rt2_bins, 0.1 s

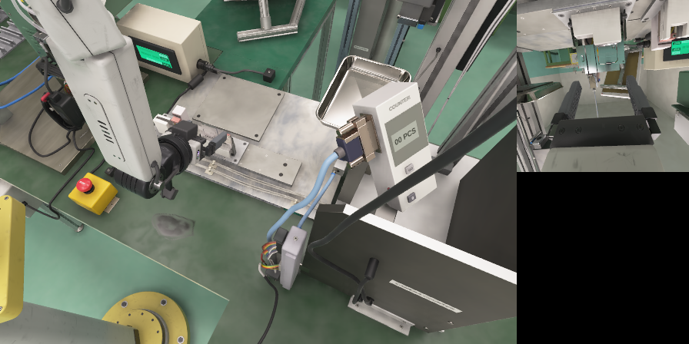R 459 193 884, 58 64 -50, -74 67 0, 68. Camera 458 -221 1405, 12 48 -87, 95 -32 -5

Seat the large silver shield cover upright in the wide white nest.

0 125 125 139 128 128 128 0
